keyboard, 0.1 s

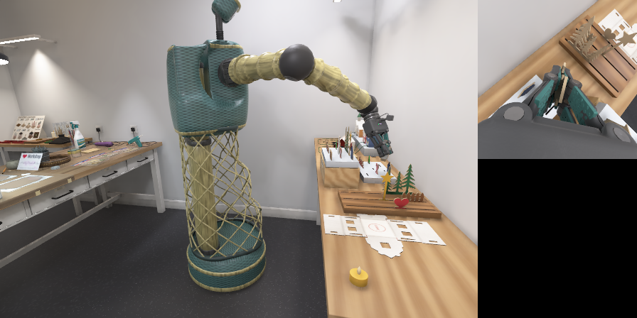R 606 284 1029, 16 84 -52, -96 1 -28, 2. Base. Camera 434, -1 27 96, 100 5 0

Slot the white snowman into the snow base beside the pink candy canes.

> d5 f1 w18 e4 x2
